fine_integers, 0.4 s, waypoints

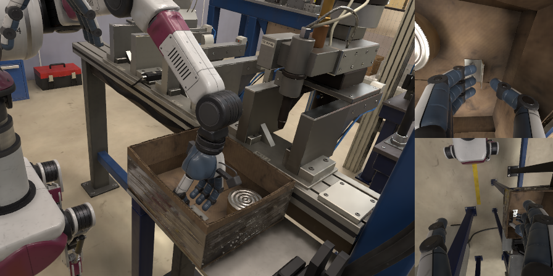R 451 90 1189, 0 0 -100, 0 100 0, 126, tips 0 -75 145, 23 74 147, 0 74 147, -23 74 147. L 664 283 862, -7 -11 -99, 0 -99 11, 23, tips 0 20 143, 23 -21 146, 0 -21 146, -23 -21 146. Camera 1066 -104 1349, -61 62 -49, 66 74 12
45140,9018,118857,6,31410,6,12610,0,-7529,14510,2303,7361,14675,0,7361,14675,-2303,7361,14675,66355,28339,86249,30333,-32,-1057,2321,0,1968,14345,2303,-2123,14615,0,-2123,14615,-2303,-2122,14615

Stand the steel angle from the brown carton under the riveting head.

45139,9024,118859,7,31411,5,12610,0,-7528,14510,2303,7360,14675,0,7360,14675,-2303,7360,14675,66299,28335,83547,30330,-20,-1042,725,0,1401,14269,2303,-1566,14503,0,-1565,14503,-2303,-1564,14502
